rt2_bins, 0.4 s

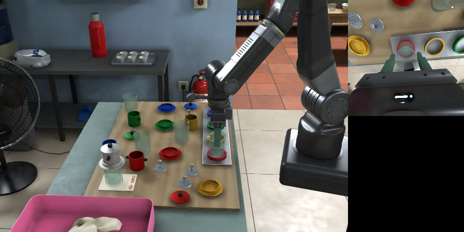R 382 136 90, 0 0 -100, 25 -97 0, 59. Base. Camera 151 1195 748, 30 -83 -47, -95 -33 -2

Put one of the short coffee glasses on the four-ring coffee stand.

0 128 128 122 128 128 128 79 128 128 128
